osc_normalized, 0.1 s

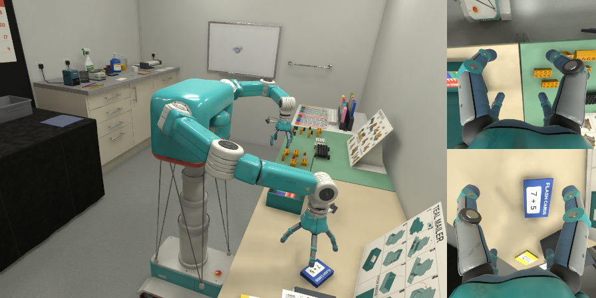R 572 -388 885, 0 1 -100, 16 -99 -1, 126, tips 0 -81 119, 79 0 119, 0 80 119, -80 0 119. L 372 301 933, 0 1 -100, -67 75 1, 100, tips 0 57 123, 57 0 123, 0 -56 123, -57 0 123. Base. Camera 513 -1134 1511, -28 87 -41, 94 33 5

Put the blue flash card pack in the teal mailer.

[0.004, 0.000, -0.002, 0.000, 0.000, 0.000, -1.00, 0.000, 0.000, 0.000, 0.000, 0.000, 0.000, 0.000, 0.000, 0.000, 0.000, 0.000, 0.000, 0.004, 0.000, -0.002, 0.000, 0.000, 0.000, -0.58, 0.000, 0.000, 0.000, 0.000, 0.000, 0.000, 0.000, 0.000, 0.000, 0.000, 0.000, 0.000, 0.090, 0.000, 0.000]
